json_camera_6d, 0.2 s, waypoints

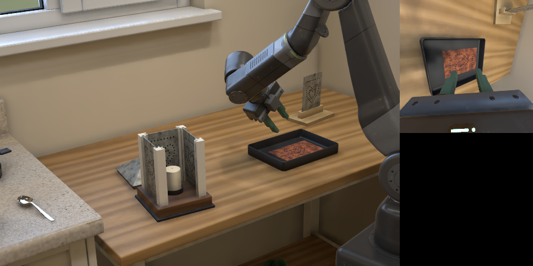R 219 -32 1743, 52 58 62, 57 -78 26, 40. Base. Camera 1533, -4 -93 -36
{"arm": {"position": [0.219, -0.032, 1.743], "rotation": [-0.637, -0.219, 0.739, 0.566, -0.784, 0.256], "gripper": 0.040}, "base": [0.000, 0.000, 0.000]}

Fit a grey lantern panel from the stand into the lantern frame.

{"arm": {"position": [0.232, -0.075, 1.764], "rotation": [-0.766, -0.114, 0.632, 0.463, -0.780, 0.421], "gripper": 0.040}, "base": [0.000, 0.000, 0.000]}
